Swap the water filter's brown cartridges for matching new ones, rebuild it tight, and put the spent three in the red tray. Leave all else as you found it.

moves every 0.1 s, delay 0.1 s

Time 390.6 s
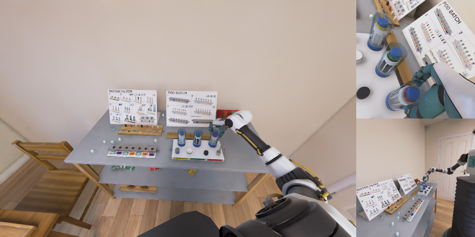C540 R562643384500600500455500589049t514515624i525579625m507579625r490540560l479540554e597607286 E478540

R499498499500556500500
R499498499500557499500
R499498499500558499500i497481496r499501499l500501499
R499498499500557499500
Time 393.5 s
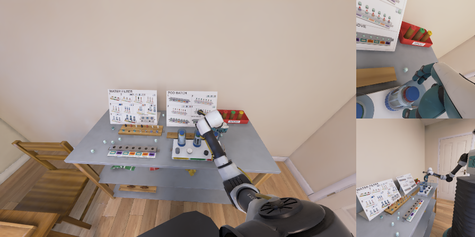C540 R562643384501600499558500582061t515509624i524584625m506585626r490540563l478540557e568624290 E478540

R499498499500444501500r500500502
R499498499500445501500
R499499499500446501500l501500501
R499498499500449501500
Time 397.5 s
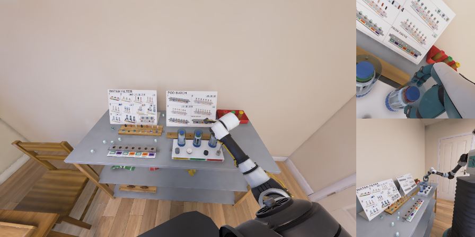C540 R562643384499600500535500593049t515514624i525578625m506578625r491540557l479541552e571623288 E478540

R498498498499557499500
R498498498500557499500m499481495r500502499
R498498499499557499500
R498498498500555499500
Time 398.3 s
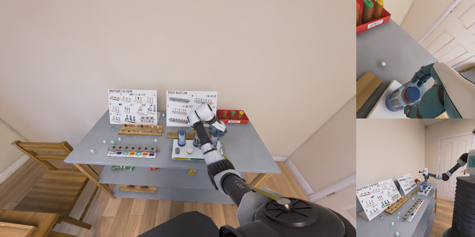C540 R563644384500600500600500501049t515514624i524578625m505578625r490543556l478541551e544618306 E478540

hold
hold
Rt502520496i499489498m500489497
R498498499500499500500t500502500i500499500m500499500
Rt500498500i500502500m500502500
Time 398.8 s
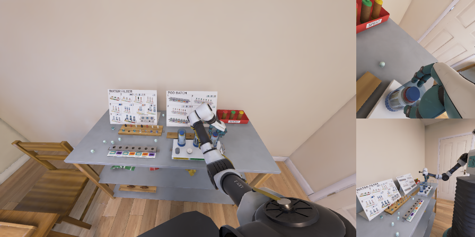C540 R562644384500600500600500500049t515514624i525579625m505578625r490543556l478541551e544618306 E478540

R499498499500495500500t500496500i500504500m500504500
R499498499500478500500t500493500i500506500m500506500r500499502l500499501
R500498499500458500500t500495500i499506500m501506500r500499504l500499503
R501498498500446500500t500498500i499501500r500497504
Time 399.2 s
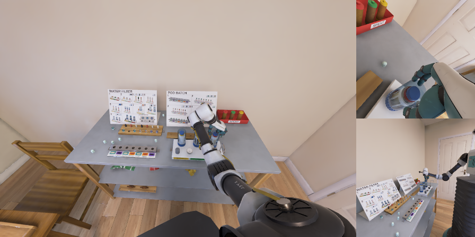C540 R562644384500600500598500519061t515508624i525585625m505584626r490542557l478541552e548622301 E478540

R501498498501443500500t500501500m501500500r500499505l501499505
R500498498501444500500t500502500
R499498499500443500500r500500503l500500503
R499498499500444500500r500500502l500500502
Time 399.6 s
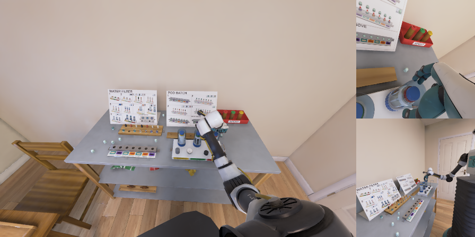C540 R563644384501600500558500582061t515509624i524585625m506585626r490541562l479540557e568624290 E478540

R499498499500443501500r500500502l500500502
R499498499500445501500r500500502
R499497499500447501500r500500502
R499498500500450501500
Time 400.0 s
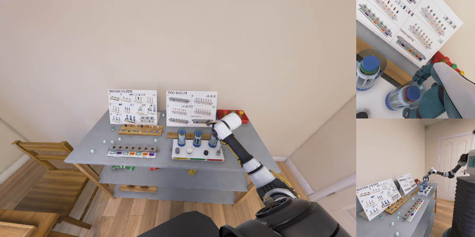C540 R562644384501600500484501599061t515509624i524584625m506585626r490540565l478540559e593610286 E478540

R500498500500453502500
R500498501500454502500
R501497501500455501500
R500498501500455500500
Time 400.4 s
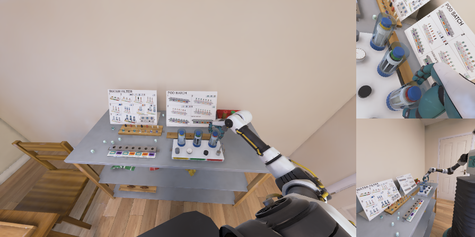C540 R562644384500600500428500569061t515509624i524584625m506585626r490540566l478540559e597602292 E478540

R499498500500452500500
R499498500500450501500
R499498499500450500500
R499498499500451500500
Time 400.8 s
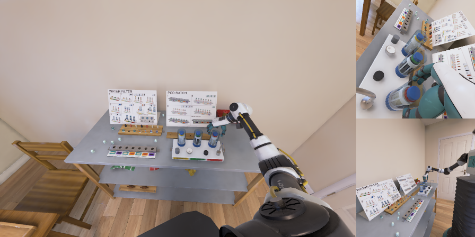C540 R562644384500600500401500511061t515509624i524584625m506585626r490540566l478540559e581601308 E478540

R498498498500459500500
R498497497499475500500
hold
hold
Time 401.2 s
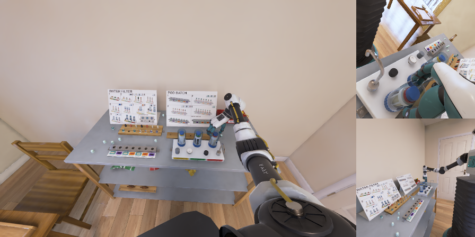C540 R562643384499600500406499465061t515509624i524584625m506585626r490540566l478540559e570596318 E478540

hold
hold
hold
hold
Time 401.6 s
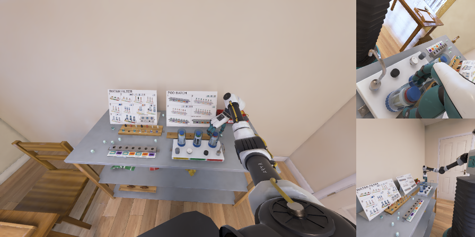C540 R562643384499600500406499466061t515509624i524584625m506585626r490540566l478540559e569596318 E478540

hold
R499499498
hold
hold
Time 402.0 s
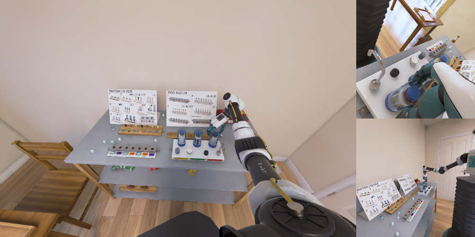C540 R562644384500600500406499466061t515509624i524584625m506585626r490540566l478540559e569596318 E478540

hold
Rt500505500i500495500m500495500
hold
R499497498501501500500t500505500i500495500m500494500
R499498498501504500500t500499500i500495500m500494500
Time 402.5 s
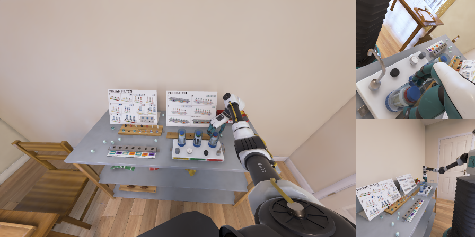C540 R562644384500600500406500466054t515512624i524581625m506581626r490540566l478540559e569596318 E478540

R500498498501520499500i500501500m500494500
R501498499500537499500t500513498i499495499m500494498r500500499
R502498498500548500500t502528495i499489498m499490496r500500497l501500498
R501498498500552501500t503537491i498482497m499482494
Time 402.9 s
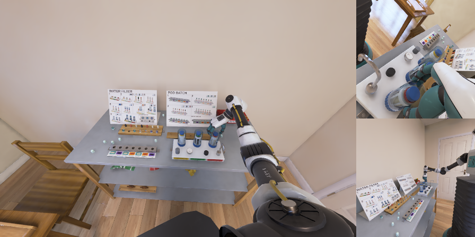C540 R563644384501600500400501497051t515513624i524579625m506579626r490540565l478540559e582602307 E478540

R500498497500552500500t503534492i498482497r500500497l501500497
R499498497500548500500t504534491i498479496m500479494r500500497
R498498498501546500500r500500497l500500498
R498498498501545500500t505534491r500500497l500500498
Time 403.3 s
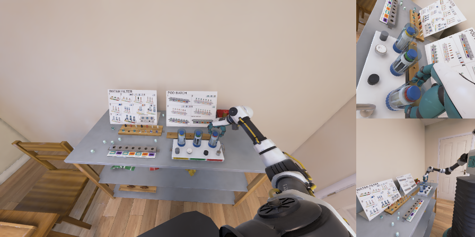C540 R562644384501600499420501560049t514515624i524579625m506579625r490540561l479540556e596602291 E478540

R499498498501546500500
R499498498501548500500t505535490r500501497l500501498
R499498498501552500500
R498498498500555500500i498480496l500501498
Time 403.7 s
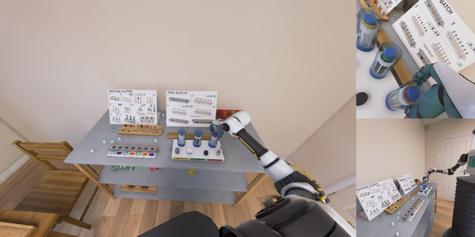C540 R562644384500600500471500596049t514515624i524579625m506578625r490541558l479540553e593611285 E478540

R498498499500556500500r499501498l500501498
R498498499500551499500
R498498498500541499500
R498498499500533499500t505535490r500502499
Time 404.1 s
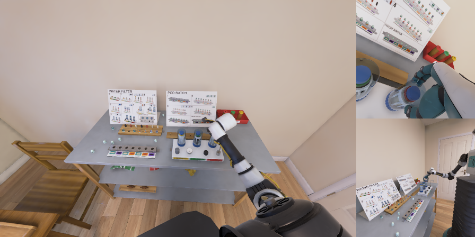C540 R562644384499600500540500592049t513515624i524579625m507578626r490542556l478542551e571624288 E478540

R499498499500530499500
R499497498500530499500t508535490
R499497498500530499500
R499498498500530499500t511536490
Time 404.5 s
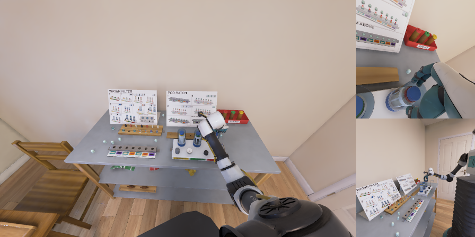C540 R562644384500600500573500569049t511515624i525578625m507579626r490543556l478542551e558625293 E478540

R499497498500530500500
R499497497499526500500t516536490
R500498498500494500500t521536491m497477493
Rt523536490
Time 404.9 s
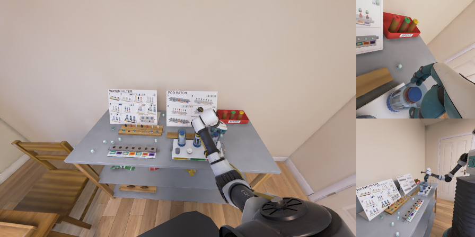C541 R562644384500600500591500542047t504516623i526576625m509580626r490543556l478542551e552624296 E478540

hold
hold
hold
R499498498500502499500t511525495i497488498m498485496
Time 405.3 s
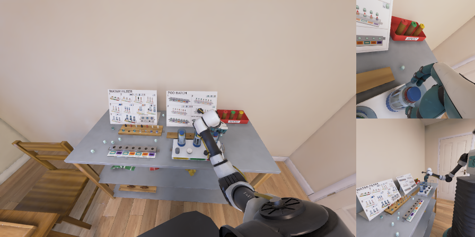C540 R562644384499600501583500556049t512514624i525577625m508579626r490543556l478542551e555625295 E478540

Rt503506500i499497500m499496500
R499498498500501500500t500498500i500502500m500501500
R499495498500501500500t501497500i500504500m500503500
R500481498t501493500i500506500m500506500r500499501l500500501
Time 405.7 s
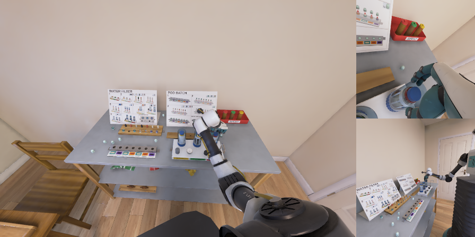C540 R562644384500600500582500557054t511512624i526580625m508582626r490543556l478542551e555625295 E478540

R499465497t503483499i499519499m499518498r500498504l500499504
R498454490501496499500t503485500i499515500m499516499l500499503
R496455482500490500500t502492500m499508499r500499506l501498505
R496467474499484500500t501499500i499501500m499500500l500500503
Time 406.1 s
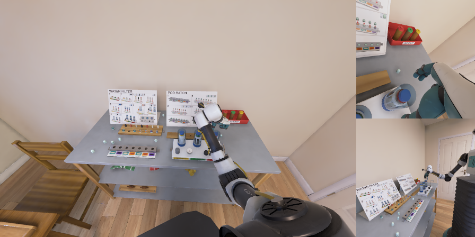C540 R562629381500600501579499561086t514496624i525596625m507598625r490541560l478540555e557623298 E478540

R495478470499481500500r500500502l500500503
R495486468500479499500t501501500r500500502l500500502
R495488469500479499500r500500502
R495489470500480500500
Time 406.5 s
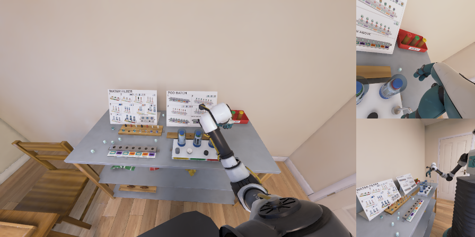C540 R560623370501600501560499580084t515498624i524596625m506596625r490541564l478540558e570623290 E478540

R494490472499481500500r500500502l501500501
R495493481499488500500
Rr500499501l501499501
R497498499500499501500
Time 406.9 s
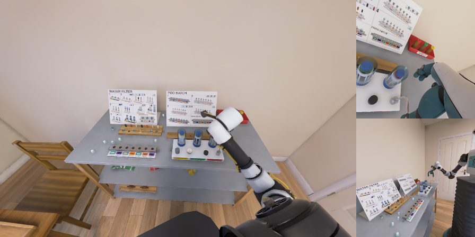C540 R559620362501600500545499589084t515498624i524596625m506596625r490541566l479540559e584618285 E478540

hold
hold
hold
R499499500
hold
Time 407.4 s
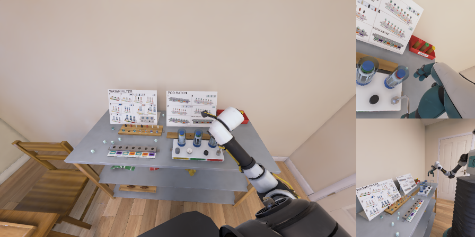C540 R559620362500600500545499589084t515498624i524596625m506596625r490540566l479539560e586617285 E478540

hold
hold
hold
hold
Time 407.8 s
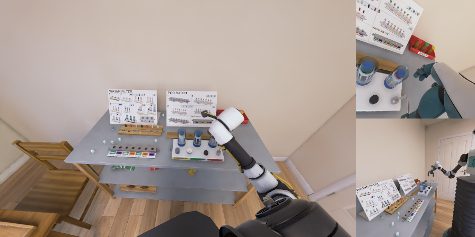C540 R559620362500600500545499589084t515498624i524596625m506596625r490540566l479539560e586617285 E478540

hold
hold
hold
hold
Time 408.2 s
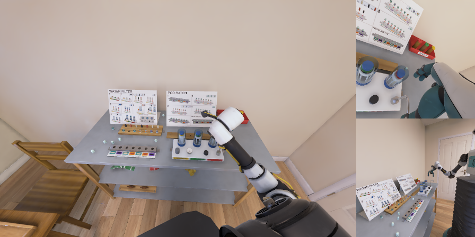C540 R559620362500600500545499589084t515498624i524596625m506596625r490540566l479539560e586617285 E478540

done
